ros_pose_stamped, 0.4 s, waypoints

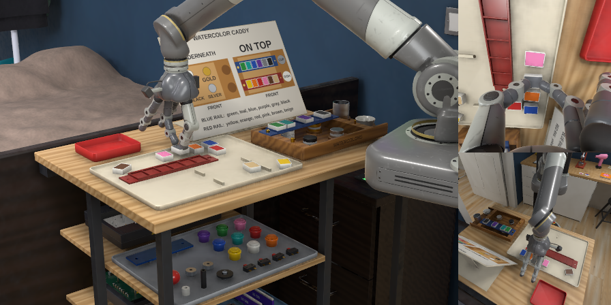R 723 37 48, 0 0 -100, 96 -27 0, 16, tips 0 -21 176, 30 121 160, 0 19 179, -30 119 162. Camera -444 1458 639, 55 -77 -33, -82 -58 -1
pose: {position: {x: 0.7232, y: 0.0372, z: 0.0482}, orientation: {x: -0.797, y: -0.603, z: 0.001, w: 0.001}}
gripper: {position: 0.0160}
thumb: {thumb_x: 0.0000, thumb_y: -0.0208, thumb_z: 0.1764}
index: {index_x: 0.0303, index_y: 0.1211, index_z: 0.1601}
middle: {middle_x: 0.0000, middle_y: 0.0186, middle_z: 0.1785}
ring: {ring_x: -0.0303, ring_y: 0.1191, ring_z: 0.1620}

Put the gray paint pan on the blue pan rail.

pose: {position: {x: 0.7199, y: 0.0319, z: 0.1331}, orientation: {x: -0.797, y: -0.604, z: 0.001, w: 0.000}}
gripper: {position: 0.0013}
thumb: {thumb_x: 0.0000, thumb_y: -0.0179, thumb_z: 0.1760}
index: {index_x: 0.0303, index_y: 0.1143, index_z: 0.1651}
middle: {middle_x: 0.0000, middle_y: 0.0143, middle_z: 0.1769}
ring: {ring_x: -0.0303, ring_y: 0.1184, ring_z: 0.1628}
